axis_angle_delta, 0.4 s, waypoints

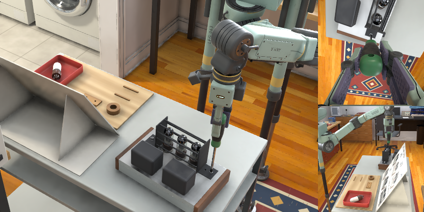R 762 121 226, 1 1 -100, -99 -14 -1, 31. Base. Camera 1631 356 1037, -69 -32 -65, -45 89 4

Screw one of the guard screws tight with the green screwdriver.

position: -0.1 0.1 -0.2; rotation: 0.00 0.01 -1.00 55.8; gripper: 1.9
base: 0.0 0.0 0.0
